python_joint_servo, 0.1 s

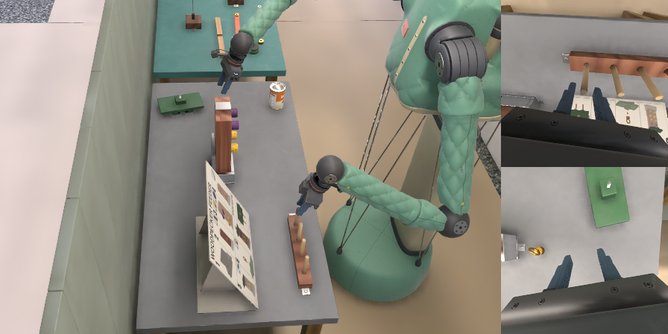R joints 60 49 -78 108 52 -70 48, 778 -210 143, 36 9 -93, 23 -97 0, 46. L joints -10 24 12 130 31 -100 -2, 542 418 122, 34 -6 -94, 18 98 0, 32. Torso joints 850. Camera 856 1574 1527, -8 -69 -72, -100 8 4
right.servo_j([1.046, 0.858, -1.365, 1.879, 0.909, -1.218, 0.833])
right.gripper.move(0.046)
left.servo_j([-0.168, 0.424, 0.211, 2.261, 0.544, -1.753, -0.038])
left.gripper.move(0.032)
torso.move(0.850)

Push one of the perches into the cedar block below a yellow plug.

left.servo_j([-0.179, 0.417, 0.186, 2.227, 0.511, -1.700, -0.048])
